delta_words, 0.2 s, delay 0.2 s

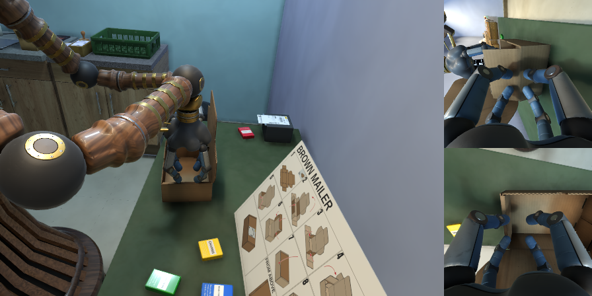R -67 560 705, 0 100 -2, 64 1 77, 56, tips 0 -38 179, 37 0 179, 0 38 179, -39 0 179. L -89 564 916, 9 39 -92, -73 65 20, 39, tips 0 30 179, 29 0 178, -1 -29 179, -30 0 179. Base. Camera 1453, 4 55 83, 100 -6 0

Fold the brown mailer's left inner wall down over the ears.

R left 1 down 9 tipaway 1 open 6t500493502i500500500m500500500r493504503 L down 22 near 6 tipaway 6 tipleft 1 open 2t500500500i501500500m502498501r499500500 B500500500
